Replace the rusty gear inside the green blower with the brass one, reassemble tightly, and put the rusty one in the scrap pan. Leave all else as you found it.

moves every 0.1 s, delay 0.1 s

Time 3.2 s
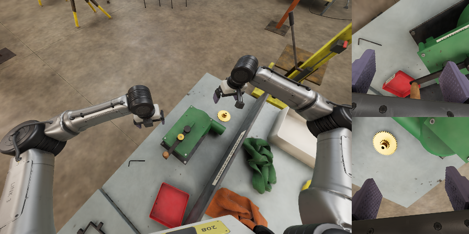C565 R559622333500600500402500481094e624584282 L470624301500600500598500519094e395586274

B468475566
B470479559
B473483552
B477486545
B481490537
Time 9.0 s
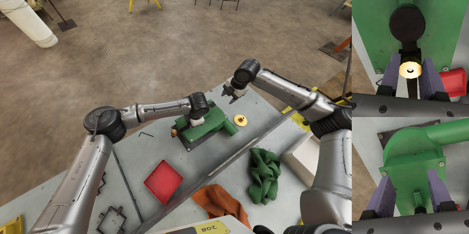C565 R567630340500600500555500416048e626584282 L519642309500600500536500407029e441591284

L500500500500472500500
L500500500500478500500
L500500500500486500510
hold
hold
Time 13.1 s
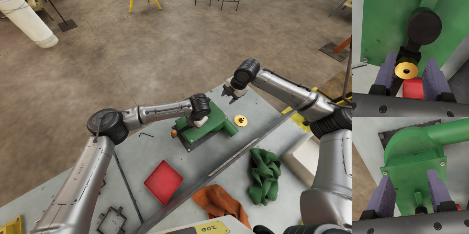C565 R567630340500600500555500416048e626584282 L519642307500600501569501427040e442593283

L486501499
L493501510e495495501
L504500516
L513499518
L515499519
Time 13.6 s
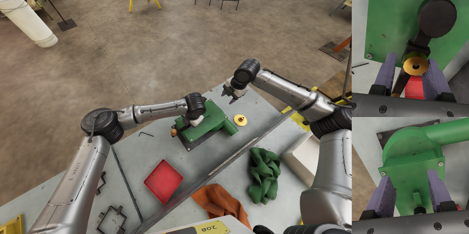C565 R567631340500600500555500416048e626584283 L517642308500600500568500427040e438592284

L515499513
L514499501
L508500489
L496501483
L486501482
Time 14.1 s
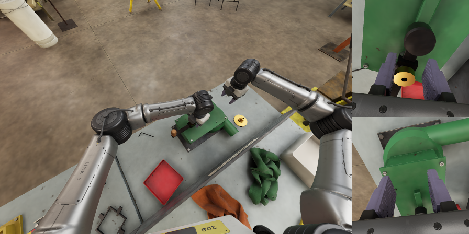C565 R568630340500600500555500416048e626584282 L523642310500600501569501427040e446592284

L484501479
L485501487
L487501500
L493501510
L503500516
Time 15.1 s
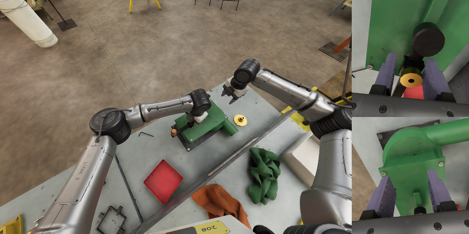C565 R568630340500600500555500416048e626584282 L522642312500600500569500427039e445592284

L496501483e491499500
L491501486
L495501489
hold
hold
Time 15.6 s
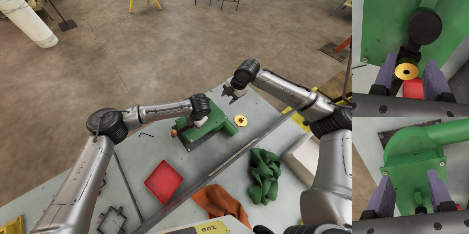C565 R567631340500600500555500416048e626584282 L520642308500600501569501427040e442592284

hold
L495501490
L489501485
L485501492
L488501505
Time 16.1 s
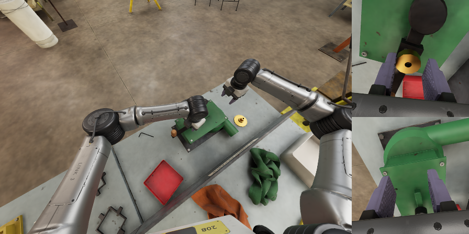C565 R567631340500600500555500416048e626584282 L517642305500600501569501427040e439593283

L498500513
L510499516
L515499519
L515499518
L515499507
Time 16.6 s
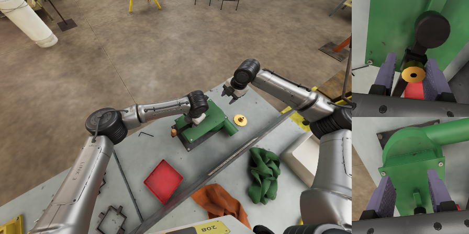C565 R568631340500600500555500416048e626584283 L520642311500600499568499427040e442592284

L512499495
L502500485
L491501483
L485501480
L484501482
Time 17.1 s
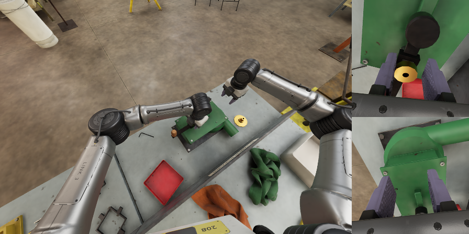C565 R567630340500600500555500416048e626584282 L520642308500600501569501427040e444593283

L486501493
L489501505
L498500514
L509499517
L515499518e519494503
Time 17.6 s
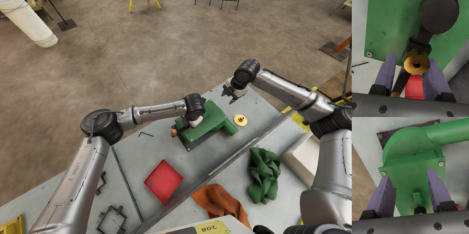C565 R567631340500600500555500416048e626584283 L516642308500600499568500427040e438593283

L515499518
L515499507
L512499494
L502500486
L491501483
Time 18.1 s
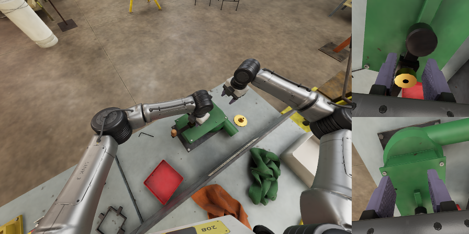C565 R568630340500600500555500416048e626584282 L523642311500600500569500427040e446592284

L485501480
L484501482
L486501494
L489501506
L498500515
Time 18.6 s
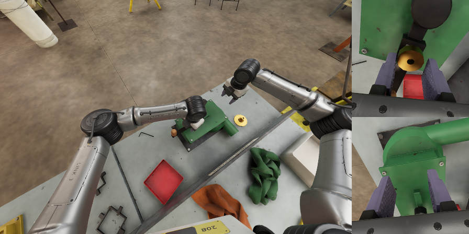C565 R567631340500600500555500416048e626584283 L516642305500600500569500427039e438593283

L509499516
L515500518
L515500517
L514500506
L511500494
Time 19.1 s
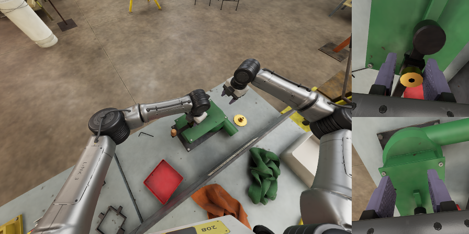C565 R568631340500600500555500416048e626584283 L521642312500600500569500427039e444592284

L502500485e497499500
L491500483
L485500482
L486500482
L489500490
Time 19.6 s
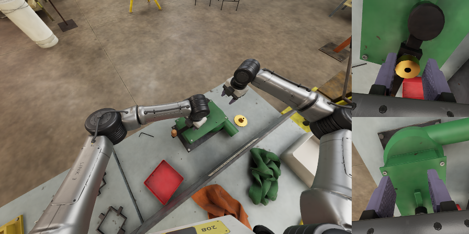C565 R567631340500600500555500416048e626584282 L518642306500600501569501427040e441593283

L494500500
L504500509
L511500514
L510500510
hold
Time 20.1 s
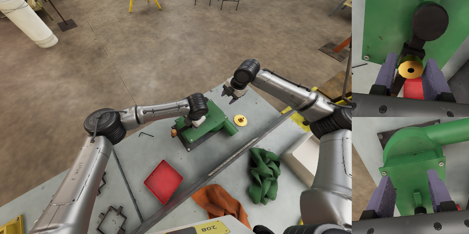C565 R567631340500600500555500416048e626584282 L519642308500600500569500427039e440593283

hold
hold
L500500500500508500500
L500500500500516500500
L500500500500520500500
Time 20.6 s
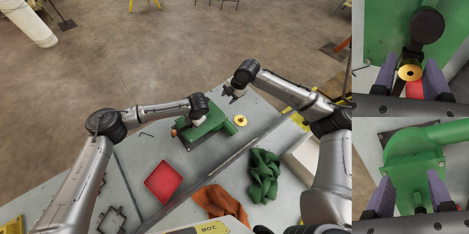C565 R567631340500600500555500416048e626584282 L519642308500600500563500422039e441593284

L500500500500518500500
L500500500500512500500
hold
hold
L500500500500500500460
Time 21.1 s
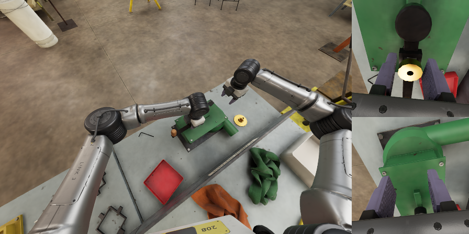C565 R567631340500600500555500416048e626584282 L519642308500600500545500411039e441592284

hold
hold
hold
hold
hold
L500500500500496500500
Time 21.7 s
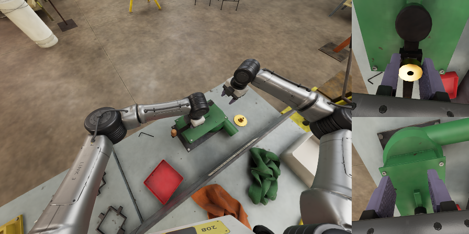C565 R567631340500600500555500416048e626584282 L519642308500600500545500411029e441592284

L500500500500478500500e500501500
L500500500500459500500
L500500500500448500500
L500500500500448500500
L500498500500459500500
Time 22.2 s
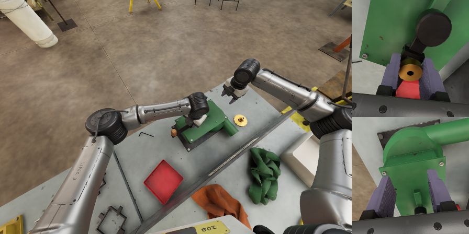C565 R567630340500600500555500416048e626584282 L519642308500600500582500443029e441594283

L500496500500473500500
L500497500500487500500e500497501
hold
hold
L500499500500500500500
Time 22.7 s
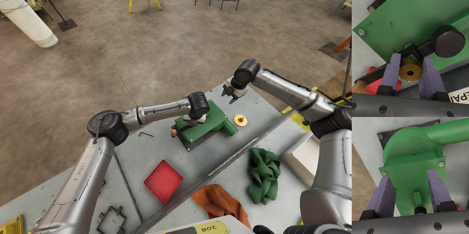C565 R567630340500600500555500416048e626584282 L519641308500600500598500482029e442595283

hold
L500498500500500500507
L500493500
L500485499
L497477493
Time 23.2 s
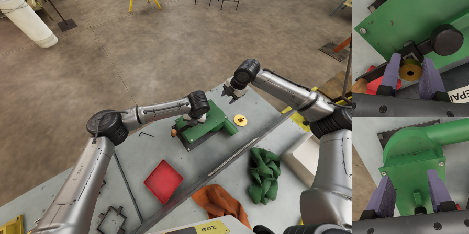C565 R567630340500600500555500416048e626584282 L519639308500600500598500483030e442594283

L494472484
L489473471
L486477460
L484484455
L484491455e480493499
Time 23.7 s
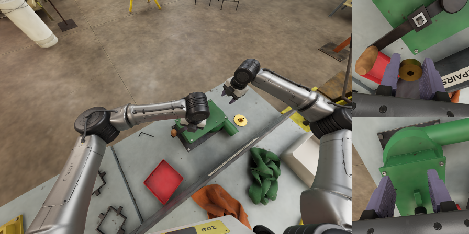C565 R567630340500600500555500416048e626584282 L514626295500600500598500482030e435590284

L485504457e482491499
R499500500 L485515459e484500497
R495500497 L486526461
R489501492 L488533464
R478501486 L492535475
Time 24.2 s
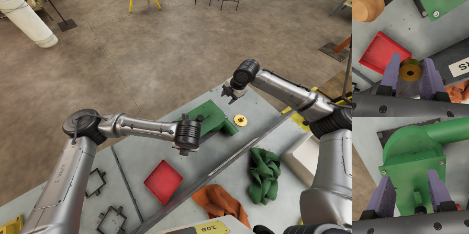C565 R566630339500600500555500416048e625584283 L507633273500600500598500483030e426591282

R468502480e492501507 L496536486
R461502476 L498535495
R457501474500499500500 L499535499
R455503472 L499536500
R454503471 L500536500
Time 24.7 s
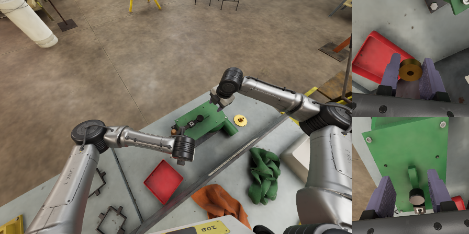C565 R548631327500600500555500417048e620586287 L505652268500600500598500482030e424603277

R454502471 L500535500e499524488
R455501472 L500535500e499523488
R458502474 L500536499e500520489
R463502477 L500535500e501516491
R474501483 L500535500e502515491
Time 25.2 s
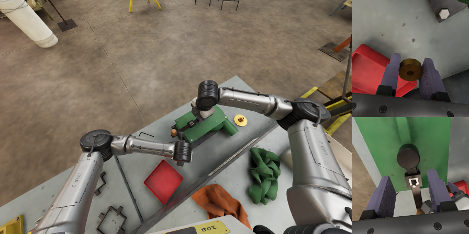C565 R525633313500600500555500417048e606591295 L505670268500600499598500482030e424614272

R484501490 L500534500e502514491
R493500496 L501530500e503513492
L501525500e503511493
R500500500 L500516500e502507496
L500509500500500500512
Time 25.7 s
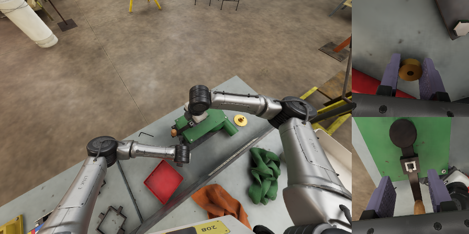C565 R519633309500600500555500417048e600593297 L505686268500600500598500483030e426621267

hold
hold
hold
hold
hold
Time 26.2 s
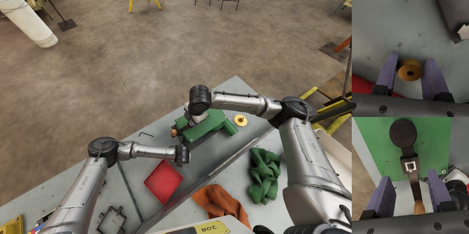C565 R519633309500600500555500417048e600593297 L505687268500600500598500482041e426622267

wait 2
R500505500
R500512500
R500521499
R500526499
R500525500
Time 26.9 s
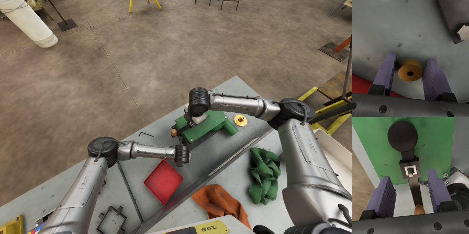C565 R519637309500600500555500417048e600595297 L505687268500600500598500482042e426622267

R500520500
R500513500
R500509500
hold
hold
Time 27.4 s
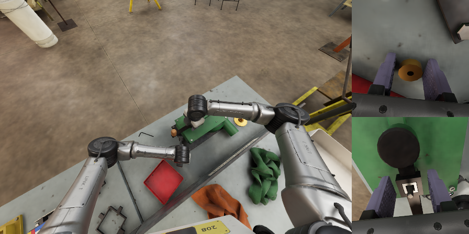C565 R519647308500600500555500417048e600600295 L505687268500600500598500482042e426622267

R500500500
R500500500500500501460
R500500500500500501460
R500500500500500500460
hold
R500500500500500500460
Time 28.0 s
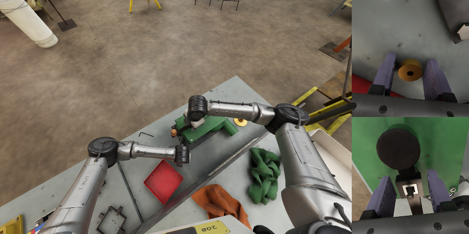C565 R519647309500600500555500417044e600600295 L505687268500600500598500482042e426622267

R500500500500500500465
hold
hold
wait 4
R500493500
R500485500
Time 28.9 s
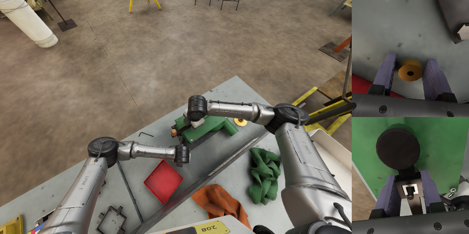C565 R519647308500600500555500417032e600600295 L505687268500600500598500482042e426622267

R500473501e502485505
R501463501e502481506
R507464500e507481503
R515473498e514485498
R530489495e528491488
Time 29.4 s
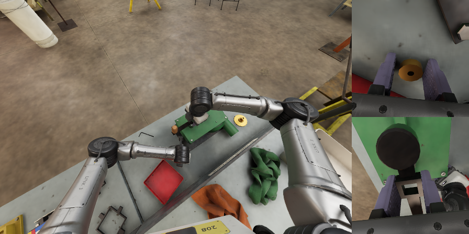C565 R521633308500600500555500417032e601594297 L505688268500600500598500482042e426622267

R543503493e541496477
R549511487e546497470
R546513481e542495469
R537513472
R530513464
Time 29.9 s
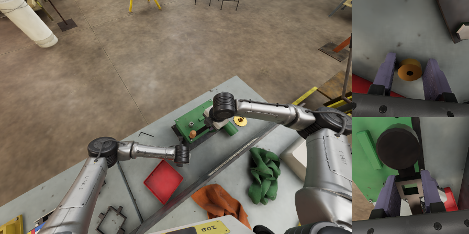C565 R542636302500600500555500417032e620590285 L505687268500600500598500482042e426622267

R524513457
R519515457
R513522468
R507528483
R502532494
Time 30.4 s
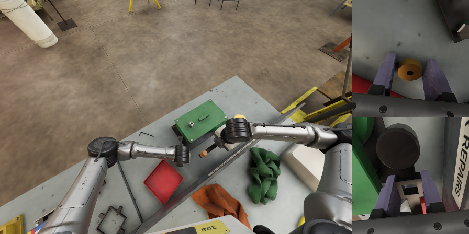C565 R553646283500600500555500417032e633591272 L505688268500600499598500482042e426622267

R500534499
R500535500
R500536500
R500536500
R500535501
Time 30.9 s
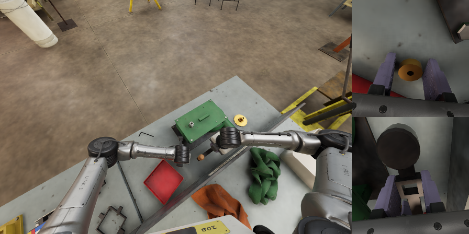C565 R553666282500600500555500417032e632599269 L505687268500600500598500482042e426622267

R500535500
R501534500e493512500
R500531500
R500526501
R500517500
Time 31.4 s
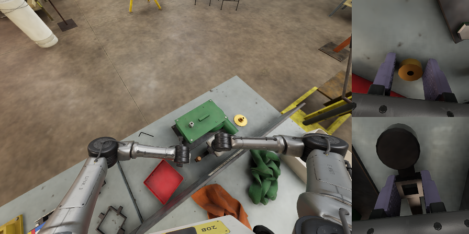C565 R553684282500600500555500417032e628607269 L505688268500600500598500482042e426622267

R500509501501500500512
R501503501
R501501501500500500500
hold
hold
